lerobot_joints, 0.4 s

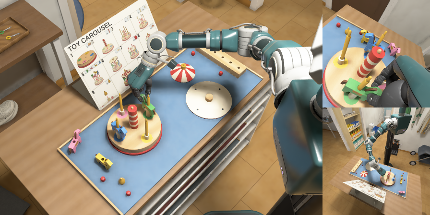R joints -3 57 0 84 91 -64 -51, 440 -401 142, -9 11 -99, 78 62 0, 5, tips 15 32 125, 16 58 126, 7 45 63, -10 43 56, -22 42 51. Torso joints 891. Base. Camera 392 365 1193, -1 -56 -83, -100 2 1
{"j1.pos": -2.9, "j2.pos": 56.7, "j3.pos": -0.3, "j4.pos": 83.5, "j5.pos": 90.8, "j6.pos": -63.6, "j7.pos": -51.0, "grip.pos": 5, "thumb_x.pos": 15.5, "thumb_y.pos": 32.2, "thumb_z.pos": 124.8, "index_x.pos": 15.8, "index_y.pos": 58.1, "index_z.pos": 126.3, "middle_x.pos": 6.6, "middle_y.pos": 45.4, "middle_z.pos": 62.7, "ring_x.pos": -10.2, "ring_y.pos": 42.5, "ring_z.pos": 56.3, "little_x.pos": -22.3, "little_y.pos": 41.7, "little_z.pos": 51.2, "t1.pos": 890.7, "forward.pos": 0.0, "left.pos": 0.0, "turn_left.pos": 0.0}

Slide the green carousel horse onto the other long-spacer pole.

{"j1.pos": -3.1, "j2.pos": 56.7, "j3.pos": -0.2, "j4.pos": 83.5, "j5.pos": 90.8, "j6.pos": -63.5, "j7.pos": -51.1, "grip.pos": 9, "thumb_x.pos": 15.4, "thumb_y.pos": 28.9, "thumb_z.pos": 124.8, "index_x.pos": 14.8, "index_y.pos": 61.8, "index_z.pos": 126.3, "middle_x.pos": 6.6, "middle_y.pos": 45.4, "middle_z.pos": 62.6, "ring_x.pos": -10.3, "ring_y.pos": 42.7, "ring_z.pos": 56.1, "little_x.pos": -21.6, "little_y.pos": 41.8, "little_z.pos": 51.9, "t1.pos": 890.7, "forward.pos": 0.0, "left.pos": -0.1, "turn_left.pos": 0.0}
